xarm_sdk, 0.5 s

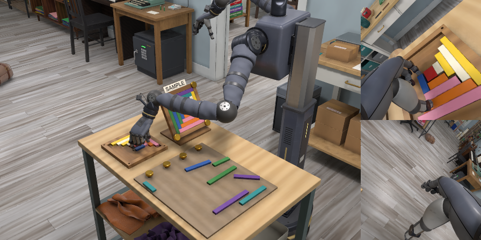R 438 54 341, 0 0 -100, 100 0 0, 96, tips 15 -12 123, 21 106 124, 4 106 125, -13 107 122, -28 104 102. L 308 672 29, -1 -11 -99, -14 -98 11, 42, tips 15 -8 124, 15 -87 126, 6 -44 74, -10 -41 66, -22 -39 59. Base. Camera -774 1639 992, 57 -65 -51, -76 -65 -2
right.set_servo_cartesian([437.7, 53.8, 340.9, -180.0, 0.0, 90.0])
right.set_gripper_position(850)
right.move_thumb(14.9, -12.0, 123.1)
right.move_index(21.1, 105.6, 124.2)
right.move_middle(3.9, 106.3, 125.3)
right.move_ring(-12.6, 106.7, 121.6)
right.move_little(-28.2, 104.3, 102.2)
left.set_servo_cartesian([307.5, 671.6, 28.7, 173.9, -0.1, -7.9])
left.set_gripper_position(372)
left.move_thumb(14.7, -8.2, 124.1)
left.move_index(15.1, -86.5, 125.5)
left.move_middle(6.4, -43.7, 73.7)
left.move_ring(-9.7, -40.5, 66.0)
left.move_little(-21.6, -38.9, 58.9)
base.move(0.0, 0.0, 0.0)

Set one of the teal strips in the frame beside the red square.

right.set_servo_cartesian([437.7, 53.9, 340.9, -180.0, 0.0, 90.0])
left.set_servo_cartesian([307.8, 675.7, 44.5, 173.8, -0.1, -7.9])
left.set_gripper_position(368)
left.move_thumb(14.7, -8.3, 124.1)
left.move_index(15.1, -84.6, 125.5)
left.move_middle(6.4, -43.7, 73.8)
left.move_ring(-9.8, -40.6, 66.2)
left.move_little(-20.6, -38.9, 59.8)
